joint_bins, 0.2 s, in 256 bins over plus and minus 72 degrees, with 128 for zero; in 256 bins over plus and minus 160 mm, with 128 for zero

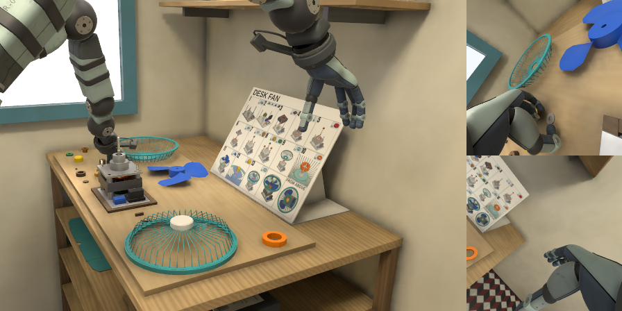R joints 144 -10 -35 79 -40 -25 18, 621 -261 312, 0 0 -100, 100 0 0, 81, tips 13 -10 103, 18 89 104, 3 90 105, -11 90 102. L joints 120 4 -21 107 11 11 49, 473 434 16, -1 -1 -100, -50 -87 1, 17, tips 14 -19 91, 14 -60 92, 5 -37 62, -8 -34 55. Torso joints 702. Base. Camera 122 -782 469, 50 81 -30, 86 -52 4

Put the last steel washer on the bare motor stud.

128 128 128 128 128 128 128 255 128 128 128 128 128 128 128 128 128 128 128 128 126 128 129 127 128 129 129 54 128 128 128 128 128 128 128 128 128 128 128 128 128 128 128 128
